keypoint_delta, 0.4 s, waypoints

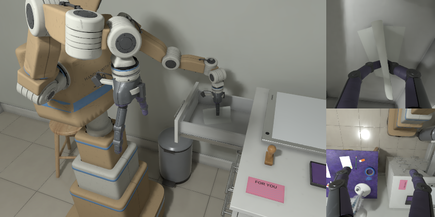R -87 444 519, 0 100 0, 37 0 93, 126, tips 0 -74 146, 0 74 147. L 272 930 1194, 9 100 -1, 12 0 99, 0, tips 0 13 142, 0 -2 141. Camera 1691, -2 60 80, 100 3 0

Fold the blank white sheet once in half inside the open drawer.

R500500500501501500500501500 L501498501499500498499500498t500494499i500510497
